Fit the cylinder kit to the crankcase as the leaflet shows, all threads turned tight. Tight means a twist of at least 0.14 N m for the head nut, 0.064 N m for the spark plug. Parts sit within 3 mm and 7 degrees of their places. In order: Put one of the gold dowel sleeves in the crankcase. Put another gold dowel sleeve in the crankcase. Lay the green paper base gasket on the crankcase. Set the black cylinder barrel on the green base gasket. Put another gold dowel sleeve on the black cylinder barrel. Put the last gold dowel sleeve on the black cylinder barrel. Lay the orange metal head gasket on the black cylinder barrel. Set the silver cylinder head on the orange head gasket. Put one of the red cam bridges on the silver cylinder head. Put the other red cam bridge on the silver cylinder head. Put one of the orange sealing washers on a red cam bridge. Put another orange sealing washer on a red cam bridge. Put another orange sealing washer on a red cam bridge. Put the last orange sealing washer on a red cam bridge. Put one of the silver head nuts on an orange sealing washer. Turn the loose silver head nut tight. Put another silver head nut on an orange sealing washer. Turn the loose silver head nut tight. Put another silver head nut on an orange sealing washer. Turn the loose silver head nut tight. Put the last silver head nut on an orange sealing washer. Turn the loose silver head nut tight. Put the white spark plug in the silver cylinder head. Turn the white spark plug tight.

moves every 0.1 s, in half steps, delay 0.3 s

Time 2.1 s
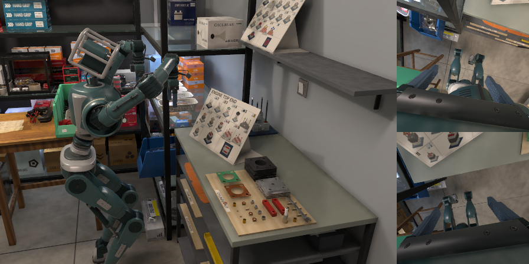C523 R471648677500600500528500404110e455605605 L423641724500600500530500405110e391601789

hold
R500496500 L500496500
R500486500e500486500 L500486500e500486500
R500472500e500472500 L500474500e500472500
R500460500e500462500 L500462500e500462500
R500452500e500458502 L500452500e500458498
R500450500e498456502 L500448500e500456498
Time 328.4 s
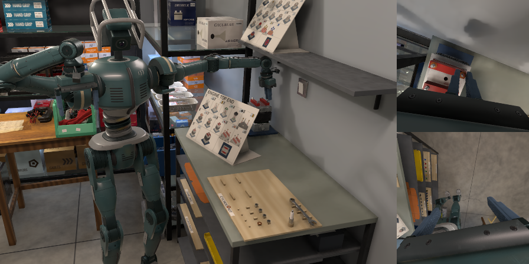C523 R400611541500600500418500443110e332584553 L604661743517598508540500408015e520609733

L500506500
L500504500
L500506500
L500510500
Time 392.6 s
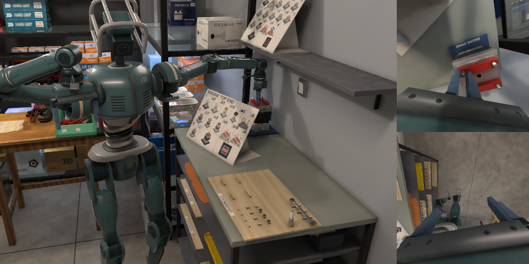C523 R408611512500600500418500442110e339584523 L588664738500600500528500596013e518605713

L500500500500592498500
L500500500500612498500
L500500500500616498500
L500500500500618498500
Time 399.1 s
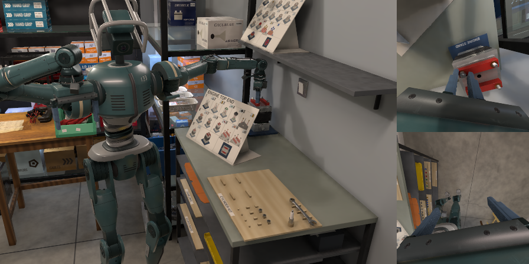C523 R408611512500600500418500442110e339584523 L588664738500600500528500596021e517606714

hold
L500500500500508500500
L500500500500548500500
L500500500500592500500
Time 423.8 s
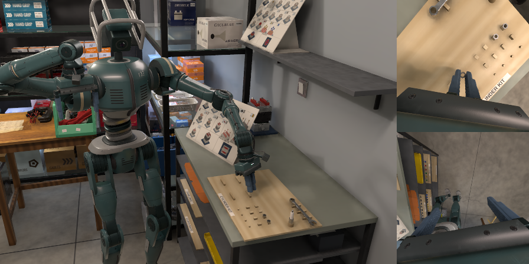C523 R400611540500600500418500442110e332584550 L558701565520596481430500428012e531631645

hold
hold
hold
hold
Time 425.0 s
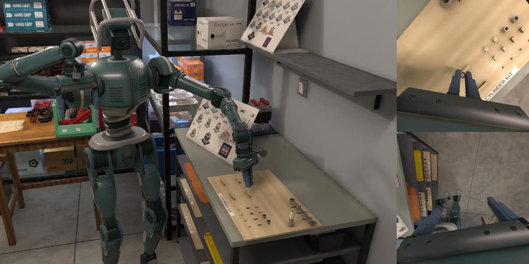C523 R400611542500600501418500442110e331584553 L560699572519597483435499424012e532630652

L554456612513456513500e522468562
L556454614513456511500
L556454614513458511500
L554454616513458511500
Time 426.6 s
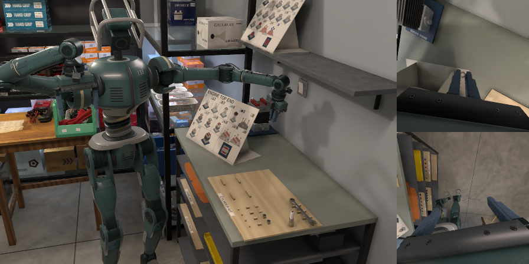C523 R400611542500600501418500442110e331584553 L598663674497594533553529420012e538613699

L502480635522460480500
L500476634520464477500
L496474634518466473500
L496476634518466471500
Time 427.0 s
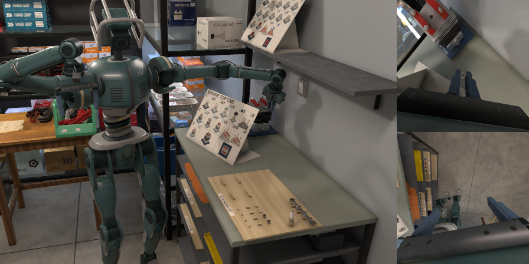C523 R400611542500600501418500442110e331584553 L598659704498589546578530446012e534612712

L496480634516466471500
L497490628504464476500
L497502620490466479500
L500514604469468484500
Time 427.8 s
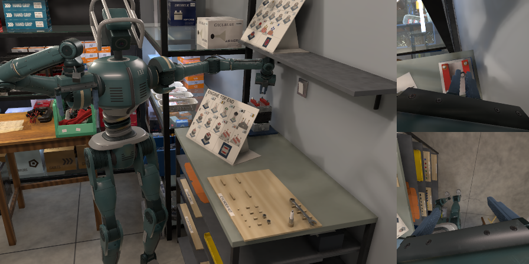C523 R400611542500600500418500442110e331584553 L597655756499592540600503494012e523611730

L502502502
hold
hold
L500500500
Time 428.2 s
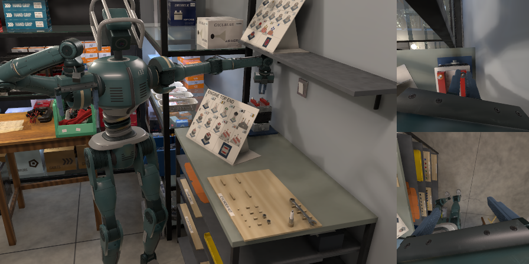C523 R400611542500600500418500442110e331584553 L597658761500596528600500500012e525611728

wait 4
L500502498
L502506496
L504508496
L504510496
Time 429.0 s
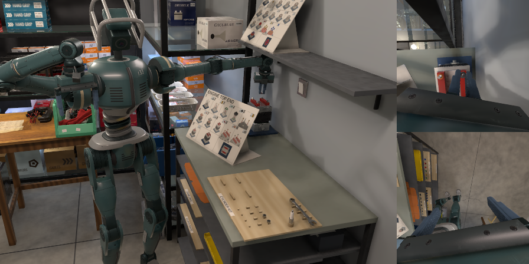C523 R400611542500600500418500442110e331584553 L597658761500596528600500500012e525611728

L504510496
L502510496
L502508498
L500508500
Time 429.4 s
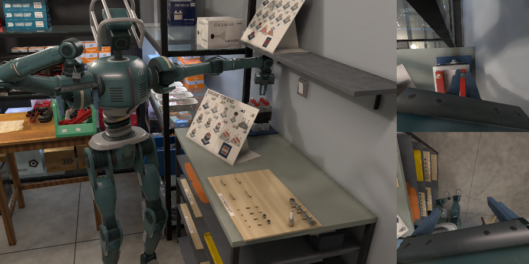C523 R400611542500600500418500442110e331584553 L598660761500596528600500500012e526611726

L500508498
L500506500
L500506500
L500508502
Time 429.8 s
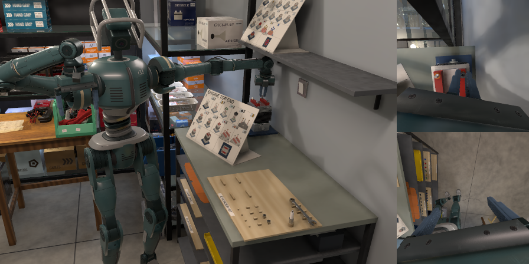C523 R400611542500600500418500442110e331584553 L598662760500596528600500500012e526611726

L500508502
L500508500
L500510502
L502502500
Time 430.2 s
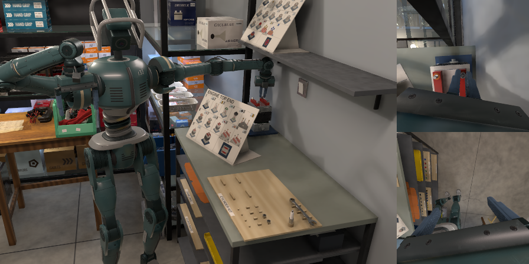C523 R400611542500600501418500442110e331584553 L598663760500596528600500500012e526611726

L500502500
hold
hold
hold
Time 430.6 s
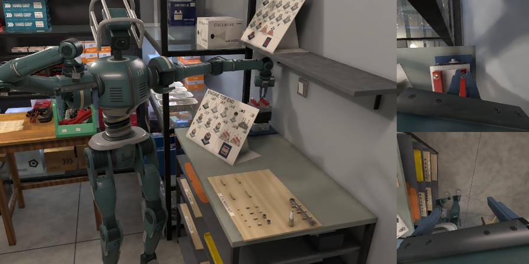C523 R400611542500600500418500442110e331584553 L598663760500596528600500500012e526611726

hold
L500502502500534500500
L502502502500568498500
L502502502500580498500
L500502502500580500500
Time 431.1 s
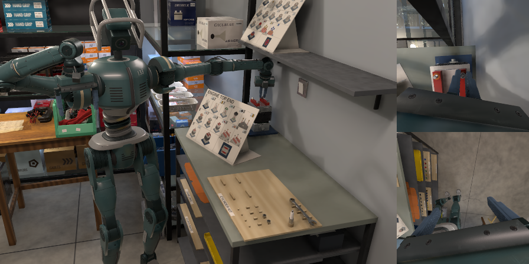C523 R400611542500600501418500442110e331584553 L598663760502596528600500490012e524611729

L500502502500580500500
L500502502500580500500
L500502502500582500500
L500502502502582500500
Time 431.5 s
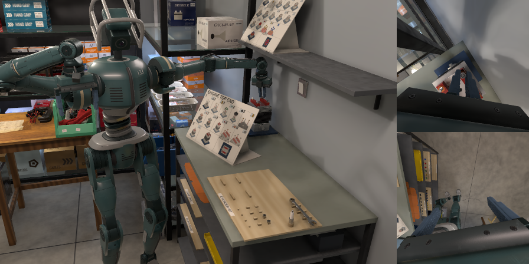C523 R400611542500600501418500442110e331584553 L599663760518596522577500436012e515610739

L500502502502580500500
L500502502502580500500
L500500502502582498500
L500500502500582498500
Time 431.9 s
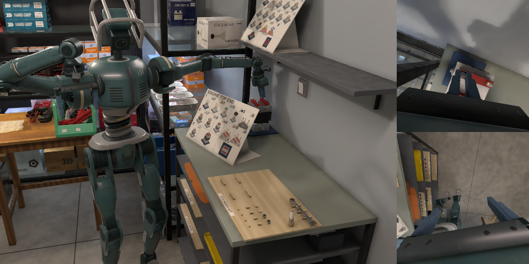C523 R400611542500600501418500442110e331584553 L599663759527596507528500404012e511611742

L500500502502580498500
L500500502502574498500
L500500504502548498500
hold
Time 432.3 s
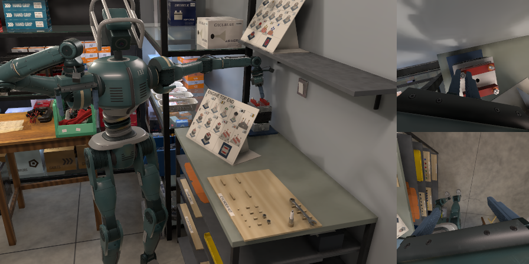C523 R400611542500600501418500442110e331584553 L599664759526596491469499405012e514612740

hold
hold
L500500504
L500498504500500500510
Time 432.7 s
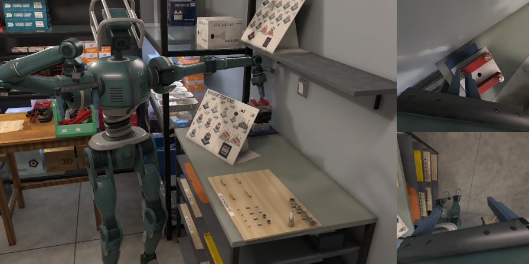C523 R400611542500600500418500442110e331584553 L599664759524596486449500414012e517613737

hold
hold
L500500498
L500500498502494500500
L502500500500460500500
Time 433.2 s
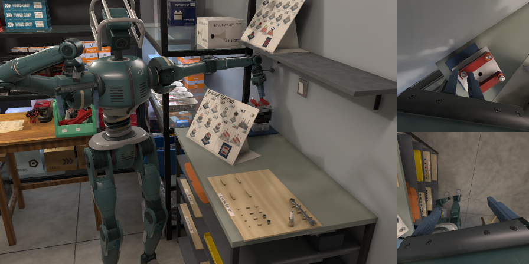C523 R400611542500600500418500442110e331584553 L599663760524596485449500414022e517612736

L502500502500426502500
L500502502500406502500e470498528
L500502502500398502500
L500500502498392500500
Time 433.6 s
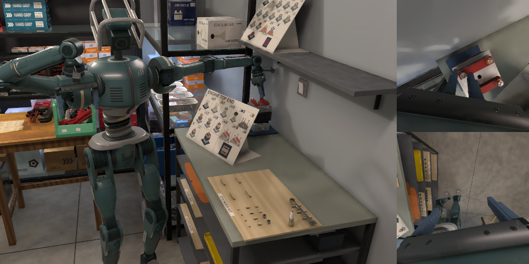C523 R400611542500600500418500442110e331584553 L599663759527596493475500403022e513612740

L498500502498388500500
L498500502500388502500
L498500500500386502500
L500502500500386500500
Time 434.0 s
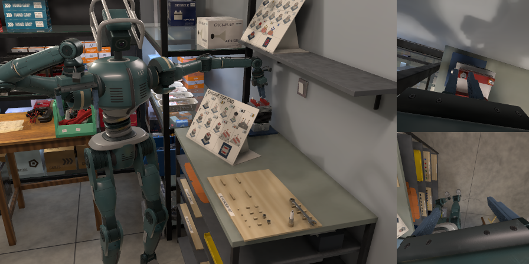C523 R400611542500600500418500442110e331585553 L599663760524596514551500414022e512610742

L500500500500388500500
L498500500500412500487
L498502498500456500500
hold
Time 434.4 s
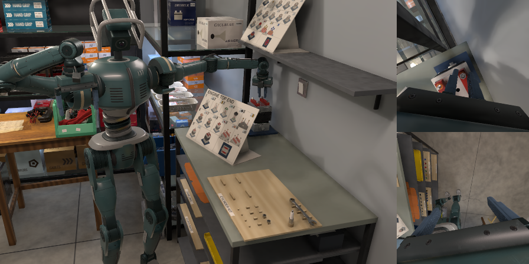C523 R400611542500600500418500442110e331585553 L599663760506596528598500480022e522610731

hold
L500500502500518500500
L500500502500550500500
L502500502500574500500
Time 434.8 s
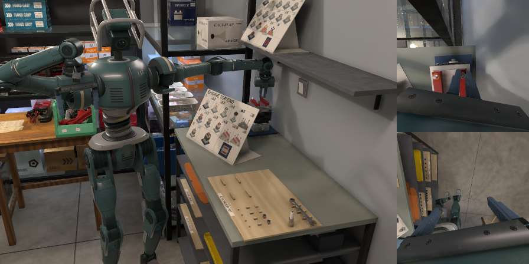C523 R400611542500600500418500442110e331585553 L598663760500596528600500500012e525611727

L502500502500580500500e458498547
L502500502500580498500
L502500500500580498500
L500500502500582500500
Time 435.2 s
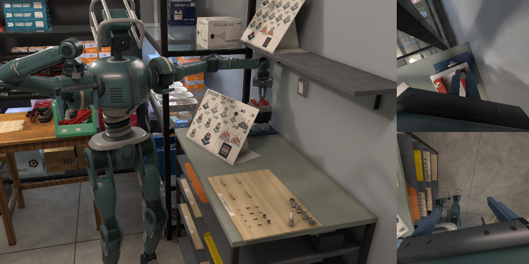C523 R400611542500600501418500442110e331584553 L599663760512596525589500455012e518610736

L500500502502582500500
L500500502502580498500
L500500502500580498500
L500500502500580500500
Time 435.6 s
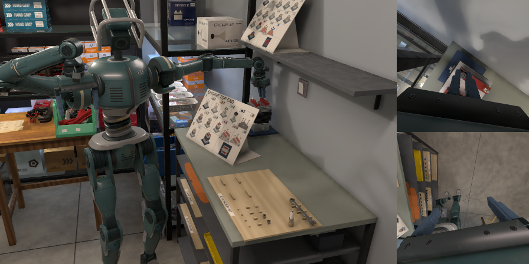C523 R400611542500600501418500442110e331584553 L599664760523596515555500416012e513610741

L500500502502582498500
L500498502502582498500
L500498502502580498500
L500498502502562498500
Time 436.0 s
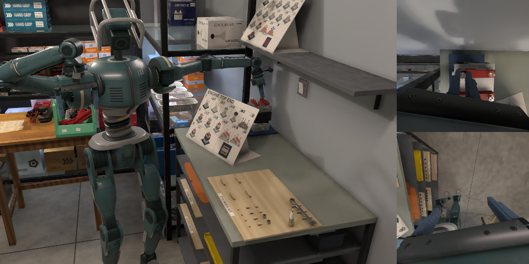C523 R400611542500600501418500442110e331584553 L599664759528596497490499400012e511612742

L500498502502530498500
L500498502502508498510
L500498504500500500509
L500498502500500500500
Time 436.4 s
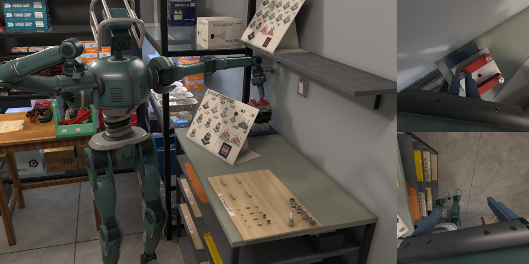C523 R400611542500600500418500442110e331584553 L599664759524596486450499413012e517613737

hold
L502500500500480500500
L502500502500442502500
L500500504500414502500
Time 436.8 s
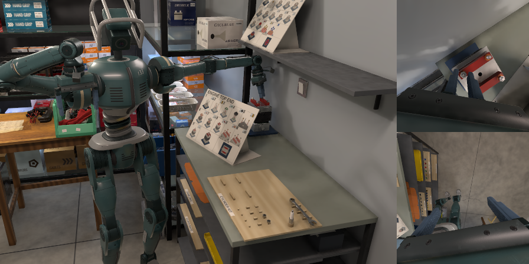C523 R400611542500600500418500442110e331584553 L599664759524596486449500414021e517613737

L498500502500400500500
L498502500498394500500e487492513
L500502500498390502500
L500500500498388502500
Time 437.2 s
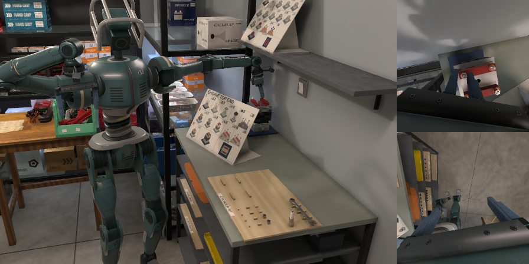C523 R400611542500600500418500442110e331584553 L599663760528596501502501400021e511611742

L500500500500388502500
L498500502500386500500
L498500502500386500500
L498500500500394502488
